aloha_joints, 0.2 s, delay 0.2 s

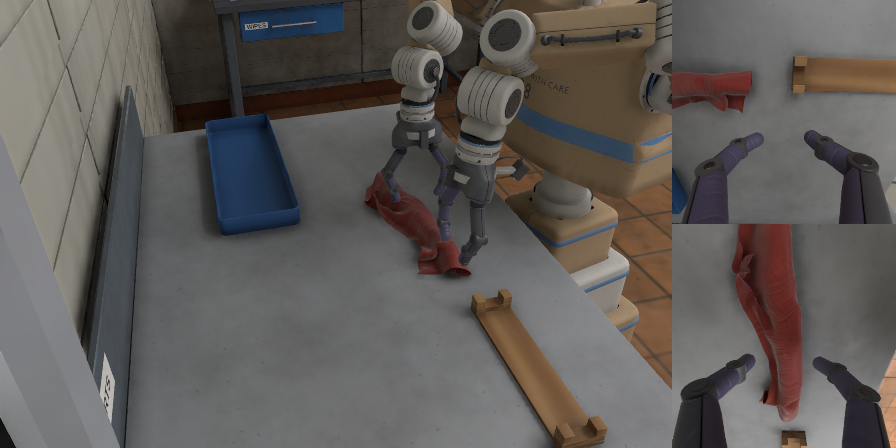R joints 131 -12 -125 85 -42 37 27, 393 7 75, 2 9 -100, -98 22 0, 66, tips 0 -42 146, 0 42 147. L joints 132 23 -123 92 -67 28 58, 469 234 126, 14 -2 -99, 15 99 0, 46, tips 0 32 146, 0 -31 146. Torso joints 399. Base. Camera 941 842 679, -34 -75 -56, -90 43 -4
[2.296, 0.396, -2.152, 1.602, -1.175, 0.480, 1.012, 0.37, 0.000, 0.032, 0.146, 0.000, -0.031, 0.146, 2.278, -0.212, -2.189, 1.484, -0.733, 0.654, 0.471, 0.53, 0.000, -0.042, 0.146, 0.000, 0.042, 0.147, 0.399, 0.000, 0.000, 0.000]

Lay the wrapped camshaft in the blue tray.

[2.293, 0.393, -2.152, 1.600, -1.174, 0.480, 1.013, 0.37, 0.000, 0.032, 0.146, 0.000, -0.032, 0.146, 2.284, -0.219, -2.188, 1.488, -0.713, 0.652, 0.416, 0.52, 0.000, -0.041, 0.146, 0.000, 0.042, 0.147, 0.399, 0.000, 0.000, 0.000]
